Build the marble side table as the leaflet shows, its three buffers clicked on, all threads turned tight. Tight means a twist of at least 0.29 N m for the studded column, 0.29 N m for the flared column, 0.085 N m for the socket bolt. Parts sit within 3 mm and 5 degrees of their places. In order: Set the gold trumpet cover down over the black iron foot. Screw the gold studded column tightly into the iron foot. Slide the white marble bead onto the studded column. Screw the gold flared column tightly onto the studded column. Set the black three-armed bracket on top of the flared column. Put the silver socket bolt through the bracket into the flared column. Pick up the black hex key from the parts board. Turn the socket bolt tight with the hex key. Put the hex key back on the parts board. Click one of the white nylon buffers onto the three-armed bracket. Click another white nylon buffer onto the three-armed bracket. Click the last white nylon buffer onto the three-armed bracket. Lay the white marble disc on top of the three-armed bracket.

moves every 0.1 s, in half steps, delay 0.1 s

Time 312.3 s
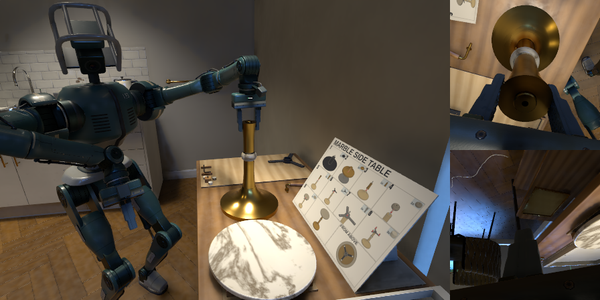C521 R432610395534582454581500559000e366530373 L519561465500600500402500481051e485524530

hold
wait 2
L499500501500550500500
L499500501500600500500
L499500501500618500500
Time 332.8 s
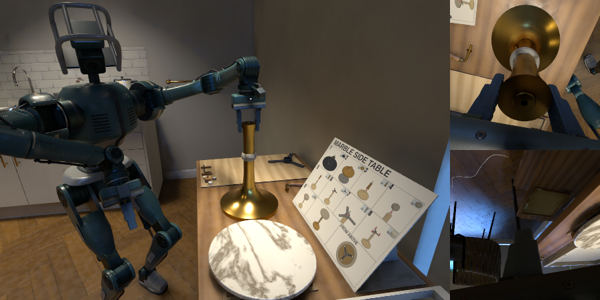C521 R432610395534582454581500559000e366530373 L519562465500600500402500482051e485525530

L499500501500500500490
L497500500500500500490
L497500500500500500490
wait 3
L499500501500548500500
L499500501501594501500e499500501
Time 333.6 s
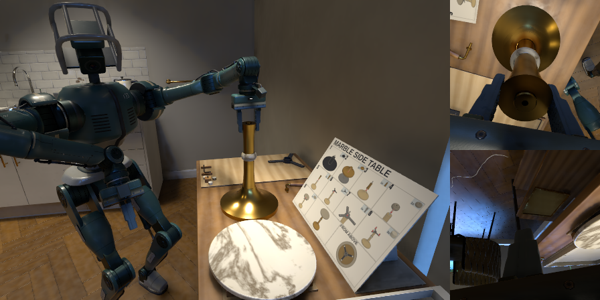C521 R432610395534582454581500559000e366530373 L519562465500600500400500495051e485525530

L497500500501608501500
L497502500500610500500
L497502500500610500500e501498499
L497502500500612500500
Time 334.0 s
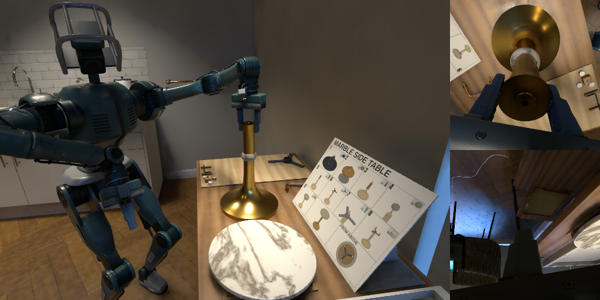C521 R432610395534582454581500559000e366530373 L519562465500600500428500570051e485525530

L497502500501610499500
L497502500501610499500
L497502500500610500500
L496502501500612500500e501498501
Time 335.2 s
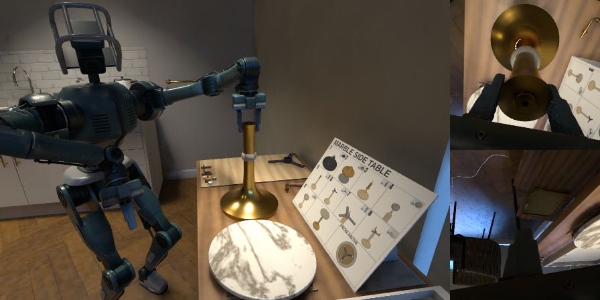C521 R432610395534582454581500559000e366530373 L519562465500600499599500488051e485527530

L499500501501610499500e499498501
L500500503501610499500
L500500503501610499500
L500500500500486500490
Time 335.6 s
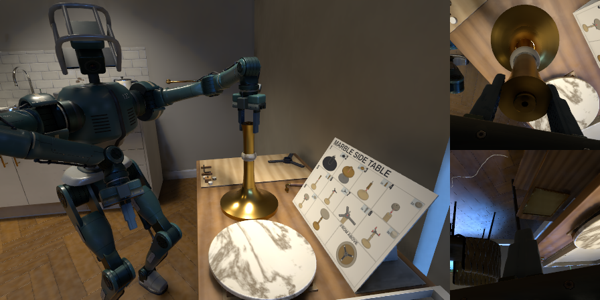C521 R432610395534582454581500559000e366530373 L519562465499600500568500426050e485527529

L500500500500440500490
L500500500500474500490
hold
hold
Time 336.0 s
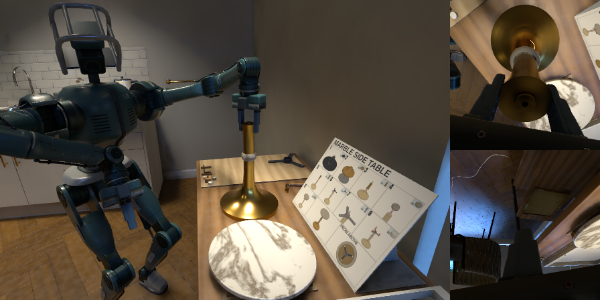C521 R432610395534582454581500559000e366530373 L519562465499600500579501438050e485528529

L500500500500510500500
L500500500500518500500
L500500500500520500500e499492501
L500500500500518500500
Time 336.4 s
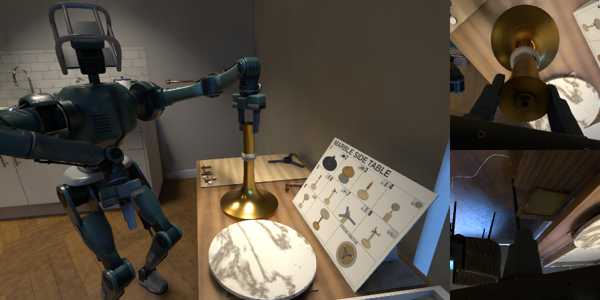C521 R432610395534582454581500559000e366530373 L519562465499600500572501431050e485527529

L500500500500512500500
hold
hold
L500500500500510500500
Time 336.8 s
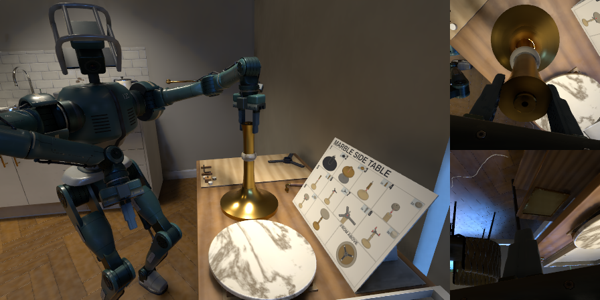C521 R432610395534582454581500559000e366530373 L519562465499600500569501428050e485527529

L500500500500516500500
L500500500500512500500
hold
hold
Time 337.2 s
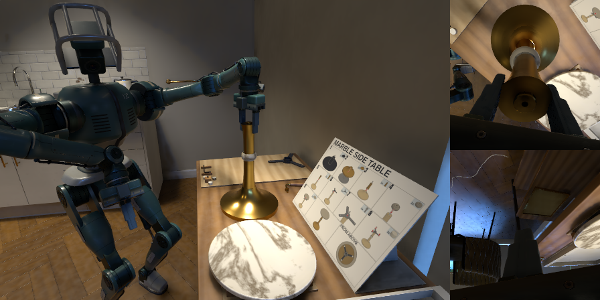C521 R432610395534582454581500559000e366530373 L519562465499600500564501424050e485527529

L500500500500504500524
hold
hold
hold
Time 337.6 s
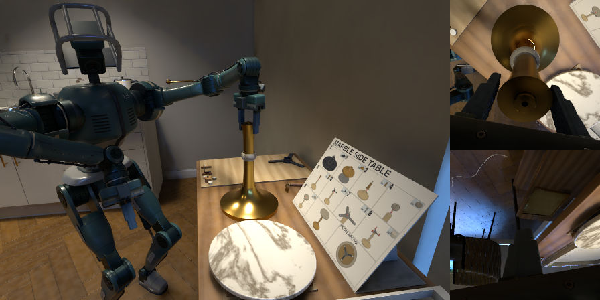C521 R432610395534582454581500559000e366530373 L519562465499600500563501423070e485527529

hold
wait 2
L500498500
L500490500500498500500
L500476500500494500500
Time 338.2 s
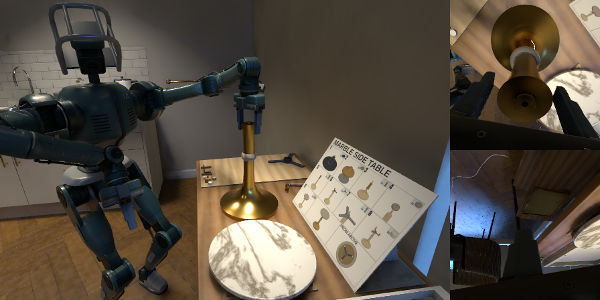C521 R432610395534582454581500559000e366530373 L519562465499600500563501423074e485526529

L500460503500486500500
L501448507500472500500
L504456521500458500488
L506480541500446500500e499480542
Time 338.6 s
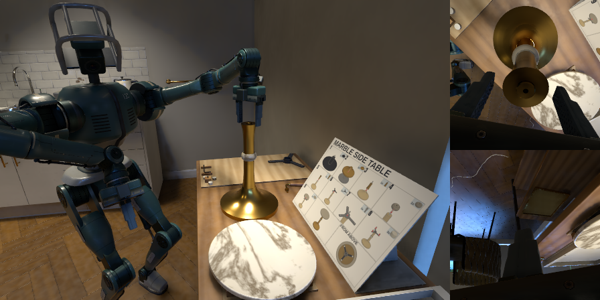C521 R432610395534582454581500559000e366530373 L519552466499600500575500434074e484522528

L510510562500440500500e506492569
L512536578500438500500e510516585
L513554585500438500500e508530592
L514556586501438501500e503532586
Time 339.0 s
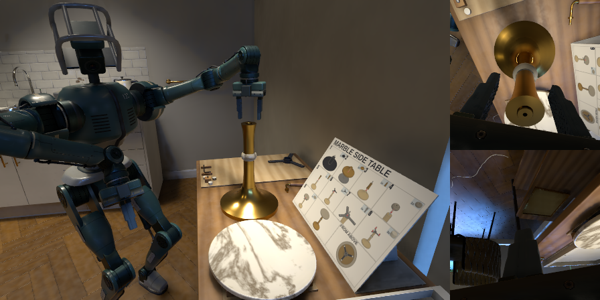C521 R432610395534582454581500559000e366530373 L521557481500600499597500474062e485524546

R500500500 L514556586500438503500e496532585
L513556588499438501500e490530585
L513556588500438500500
L514554586501438501500
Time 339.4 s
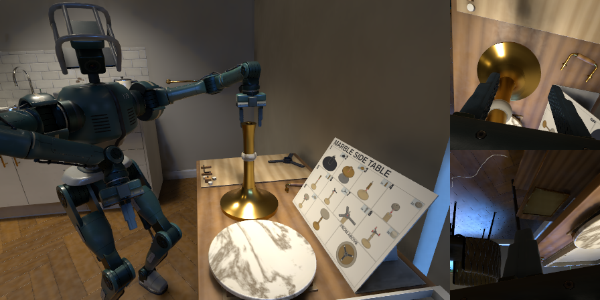C521 R432610395534582454581500559000e366530373 L524569500500600499598501522062e484531564

L514556586501438501500
L514556586500440500500
L514554584500442500500
L513550579500444500500
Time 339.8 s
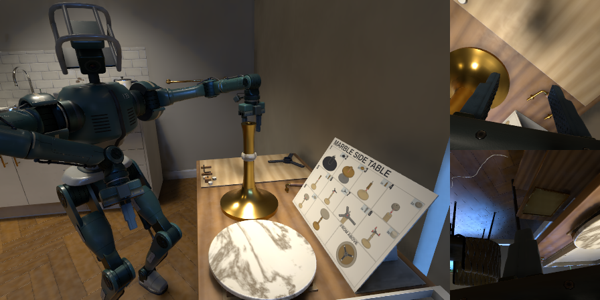C521 R432610395534582454581500559000e366530373 L527580517500600499581501559062e480536575

L510542565500454500500
L505528545500468500500
L502514525500482500500
L501506510500492500500
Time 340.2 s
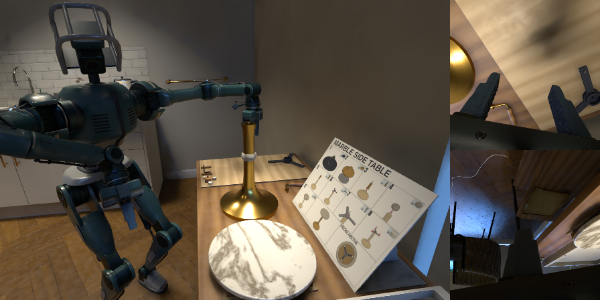C521 R432610395534582454581500559000e366530373 L529589532500600499554501584062e475539585

L501502501
hold
hold
B499501498
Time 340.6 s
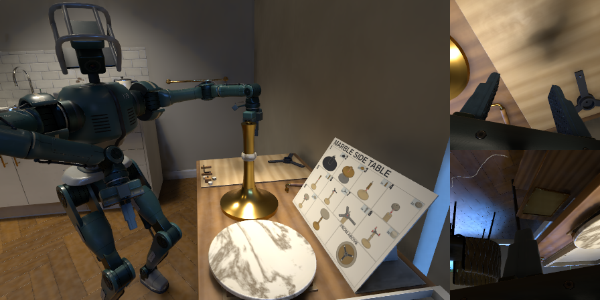C521 R432610395534582454581500559000e366530373 L529590533500600499552501585062e475540585

B497506492
B494512483
B491518474
B488523466
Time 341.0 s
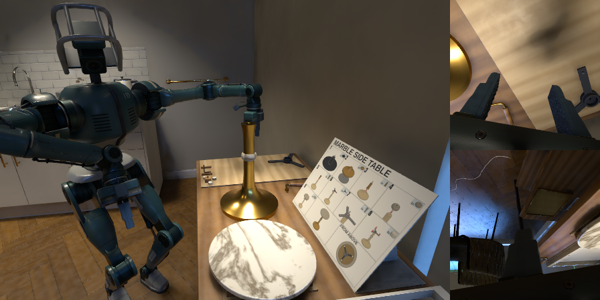C521 R427610397532582452584500555000e361530379 L531590530500600499556501583062e479540585

B486527460
B485531455
B484534451
B483536448
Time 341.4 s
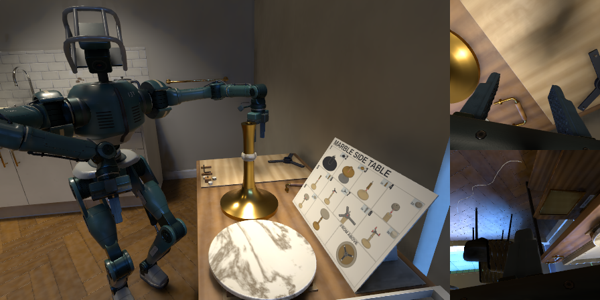C521 R415610404525582448590500543000e346530396 L536590522500600499567501574062e492540584

B483535449
B484534450
B485532453
B486529458
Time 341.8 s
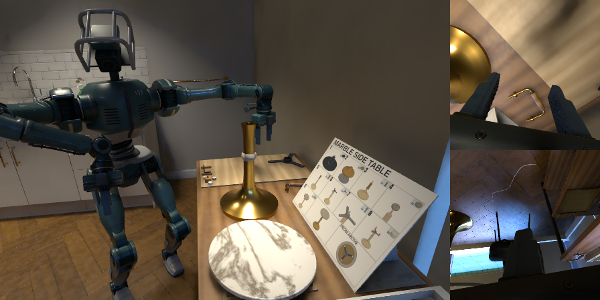C521 R402610415516582445596500528000e333530417 L540590513500600499578501563062e507540580

B488524464
B490520470
B493515478
B495509487
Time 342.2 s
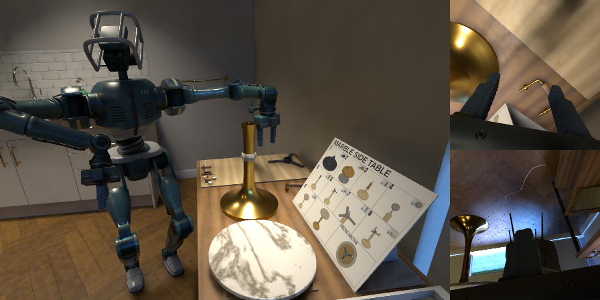C521 R395610423511582444598500519000e327530431 L542590507500600499583501555062e515540577

hold
hold
hold
hold
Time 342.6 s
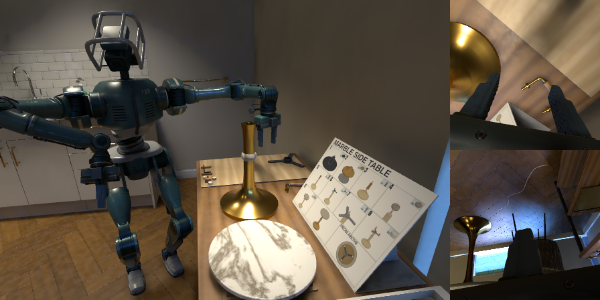C521 R395610423511582444598500518000e326530432 L542590506500600499584501555062e515540576

hold
L508506511
L518514527
L532526547
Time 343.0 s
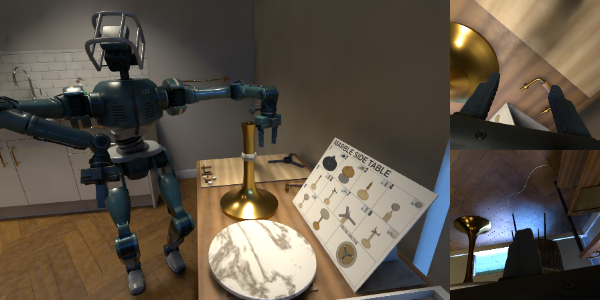C521 R395610423511582444598500518000e326530432 L544591509500600499584501555062e515540579

L541536563
L550542574
L551542579
L552544580
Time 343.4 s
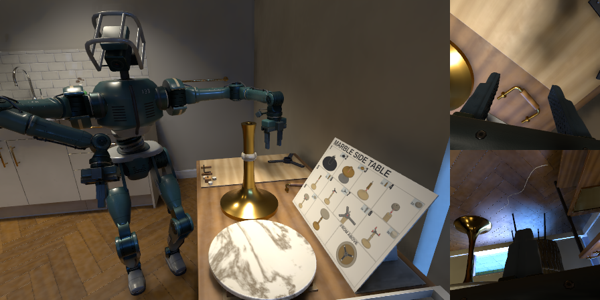C521 R395610423511582444598500518000e326530432 L553599523499600499584501555062e514542585

L552544580
L554546581
L552544580501498499500
L552544580
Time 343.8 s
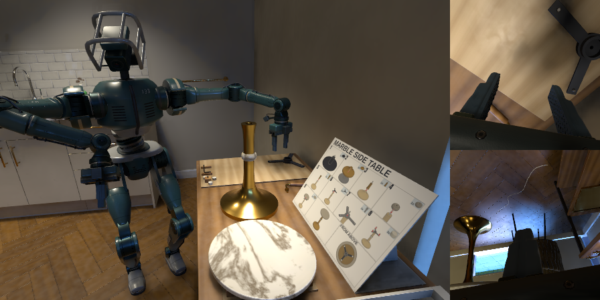C521 R395610423511582444598500518000e326530432 L566610543499600500583501555062e511544593

L552542580
L551542576
L546538570
L533528551
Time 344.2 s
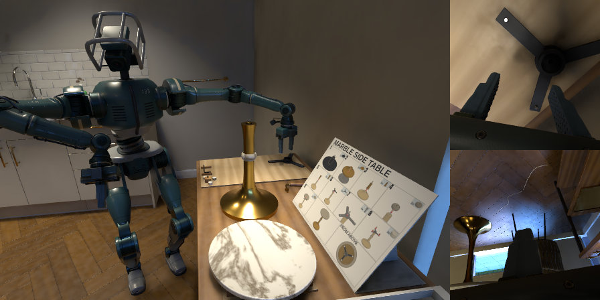C521 R395610423511582444598500518000e326530432 L577619560499600500583501555062e512546591

L522518531
L511510514
L504502504
hold
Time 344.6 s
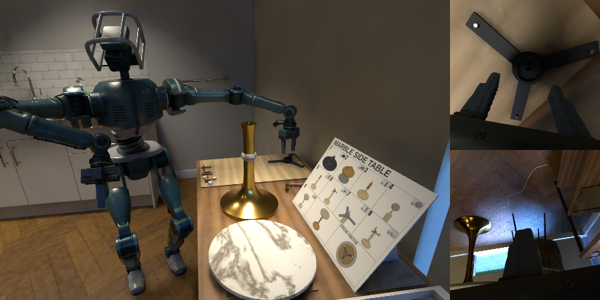C521 R395610423511582444598500518000e326530432 L580622564500600500583500555062e512547589

hold
L500512503
L500528506500498500500
L498544507
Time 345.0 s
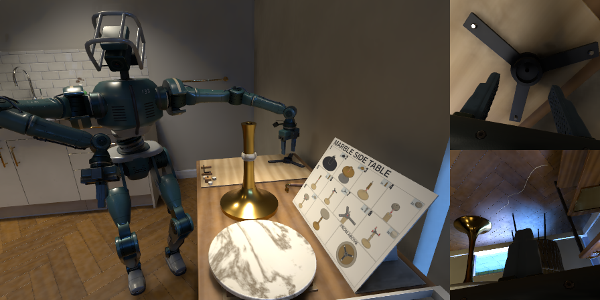C521 R395610423511582444598500518000e326530432 L581625565500600500583500556062e513548589

L499550504e505510482
L501538501
L503520500
hold
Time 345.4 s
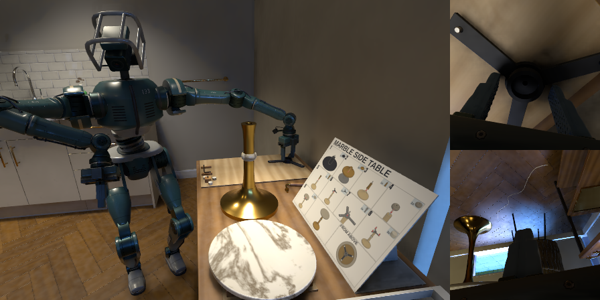C521 R395610423511582444598500518000e326530432 L581633565500600500583500556062e513550585

L500502500
L500500500500500500460
L500500500500500500460
L500500500500500500460
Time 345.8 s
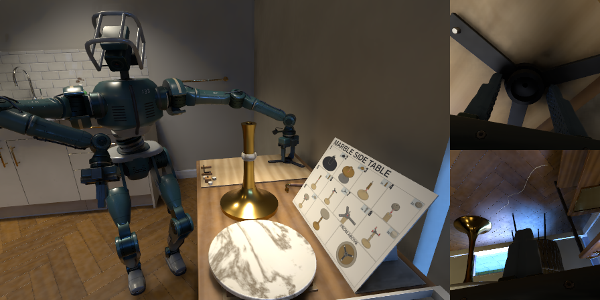C521 R395610423511582444598500518000e326530432 L581633565500600500583500556048e513551585

L500500500500500500460
L499502501500500500490
L500502500500500500490
L500502500500500500490
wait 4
L497490500
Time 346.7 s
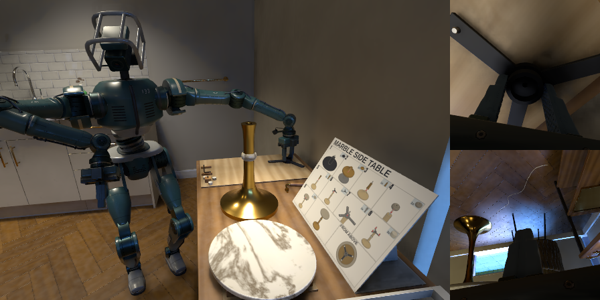C521 R395610423511582444598500518000e326530432 L581633565500600500583500556044e513551585

L497478497
L492454486
L483438471
L472428454500498500500
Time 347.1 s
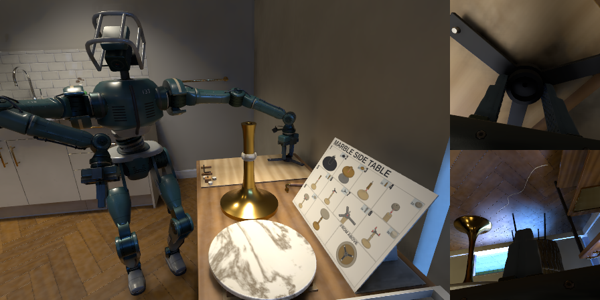C521 R395610423511582444598500518000e326530432 L579627563500600500583500556044e512547590

L464424440
L459424434
L457426433
L459426431
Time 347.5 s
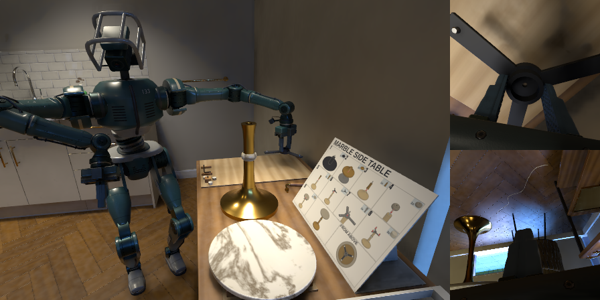C521 R395610423511582444598500518000e326530432 L571611550500600500582500557044e511543594

L457426430
L457428430
L457426430
L459426431
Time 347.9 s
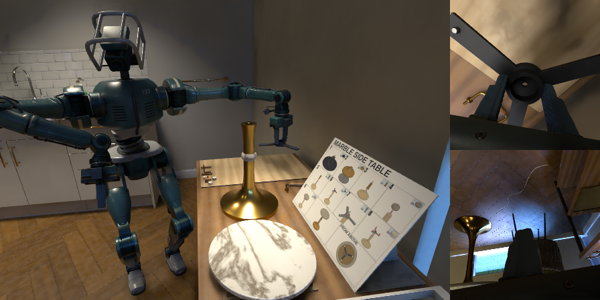C521 R395610423511582444598500518000e326530432 L562595535500600500582500557044e512542591

L457426430500498500500
L457428433e509478461
L456426431e509474455
L457426433e508474451
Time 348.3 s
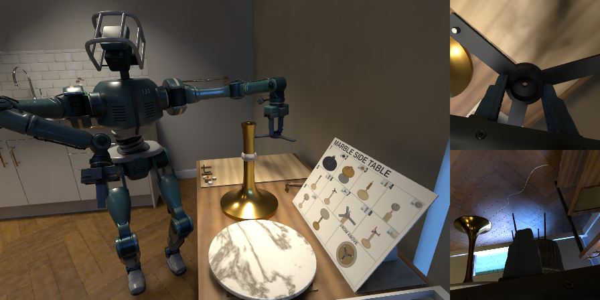C521 R395610423511582444598500518000e327530432 L554581522500600500582500558044e514539584

L459428431
L459426431
L457428433
L457428433
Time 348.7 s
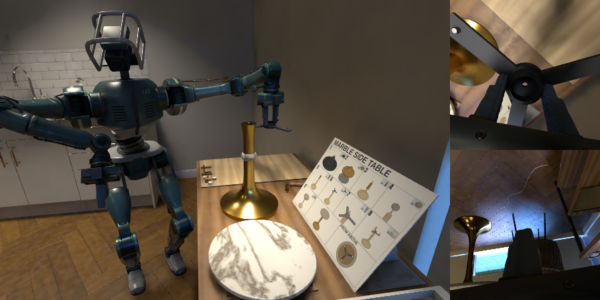C521 R395610423511582444598500518000e326530432 L543563505500600500582500558044e516531568

L456426431e491456431
L456430431e483442439
L456436429e474434442
L455456424500498500500e471446436
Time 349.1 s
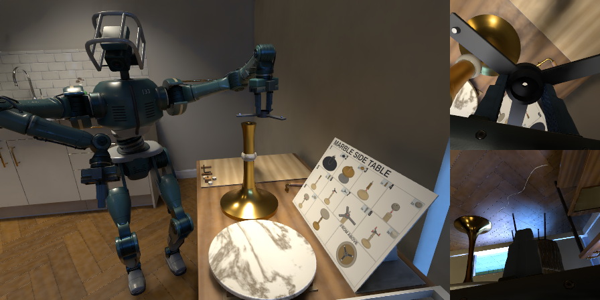C521 R395610423511582444598500518000e326530432 L535550491500600501582500558044e514523557

L450480420e473470435
L450502420e476486437
L453514426e477496442
L464514443e481500457
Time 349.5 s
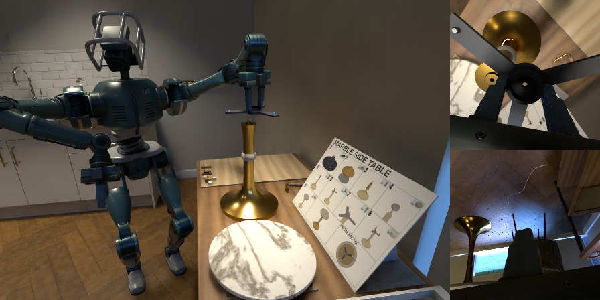C521 R395610423511582444598500518000e326530432 L523546472500600501581500558044e506515539

L477508464
L489502483
hold
hold
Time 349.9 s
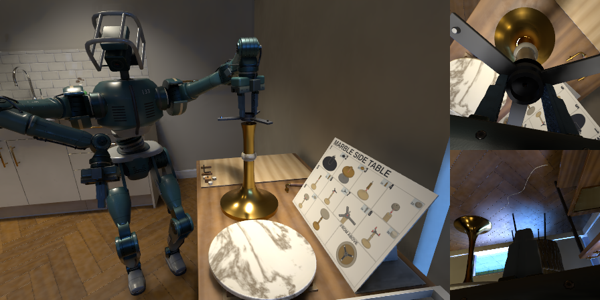C521 R395610423511582444598500518000e326530432 L519548465500600501581500558044e505515535

hold
hold
L501500501
L500502503
L500504503
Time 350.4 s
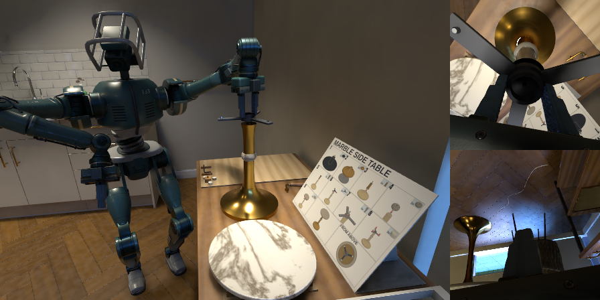C521 R395610423511582444598500518000e326530432 L519548465500600501581500558044e505516535

L500506503
L501508501
L500508500
L500504500
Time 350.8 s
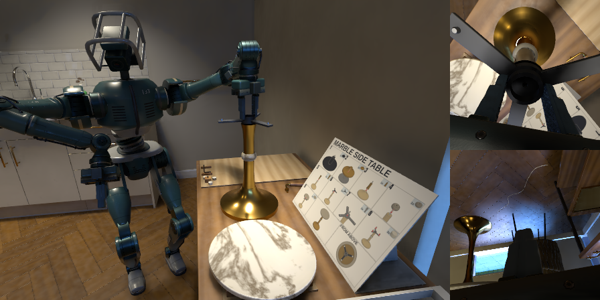C521 R395610423511582444598500518000e326530432 L519551465500600501581500558044e506517536

L500502500
hold
hold
L499500501500500500512
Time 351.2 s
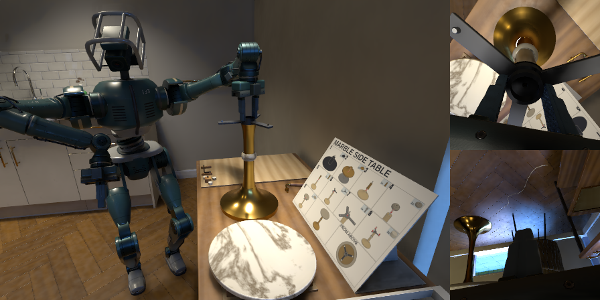C521 R395610423511582444598500518000e326530432 L519551465500600501581500558044e506517536

hold
hold
hold
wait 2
L501496501
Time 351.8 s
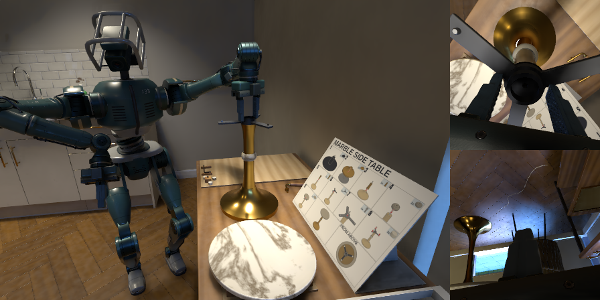C521 R395610423511582444598500518000e326530432 L519551465500600500581500558056e506517536

L504488504500498500500
L508480511499496499500
L519478531500492500500
L532478553500488500466
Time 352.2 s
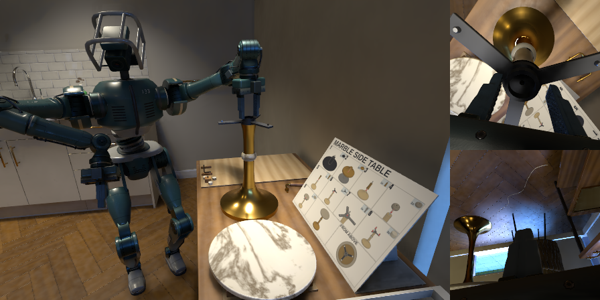C521 R395610423511582444598500518000e326530432 L520548467500600500580500560056e507516539

L544480571500484500500
L551484584500480500500e520500570
L555488589500480500500e517500572
L555490589500480500500e510496571
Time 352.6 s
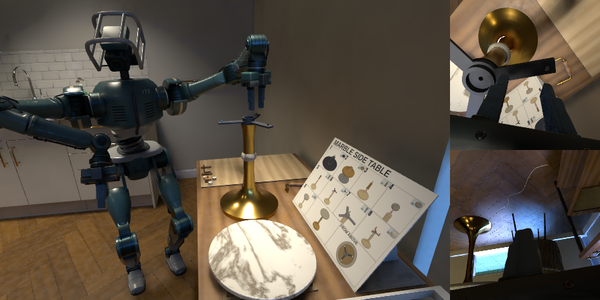C521 R395610423511582444598500518000e326530432 L530544484500600500571500570032e511516553

L554494587501478501500e507500565
L551500584501478501500e508510560
L550522577500480500500e509522558
L546544570500480500500e509532555
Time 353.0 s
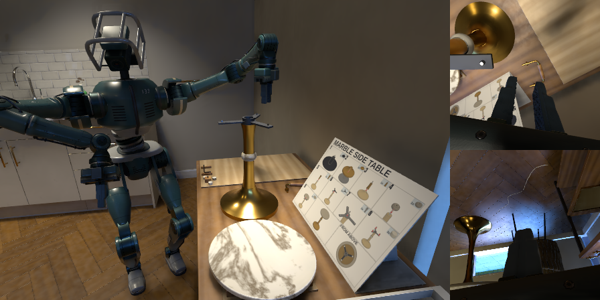C521 R395610423511582444598500518000e326530432 L542544503500600500559500581022e513518567

L543562567500478500500e508538557
L539572563500480500500
L537576559501480499500
L537578559501480499500
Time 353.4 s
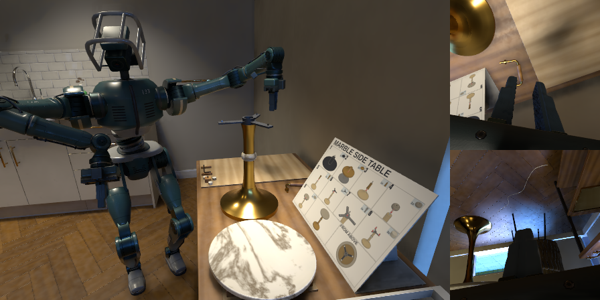C521 R395610423511582444598500518000e326530432 L551558517500600500546500589022e514527580

L537578559500480500500
L537578559500478500500
L537576559500478500500
L537578559500480500500
